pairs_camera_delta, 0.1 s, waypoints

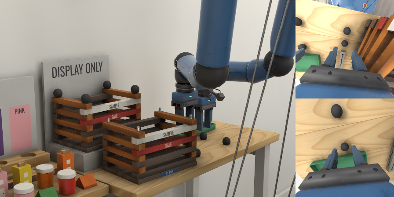R 221 109 1848, 1 98 20, -68 15 -72, 46. L 131 95 1665, 0 98 19, -68 14 -72, 46. Base. Camera 1323, -1 -98 -19

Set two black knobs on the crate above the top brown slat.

R: position x=+0 y=-1 z=+0 rotation rx=-0.1 ry=+0.4 rz=+0.1 | L: position x=-1 y=+47 z=+9 rotation rx=+0.3 ry=+0.7 rz=-0.1 | base forward=+0 left=-1 turn_left=+0.0
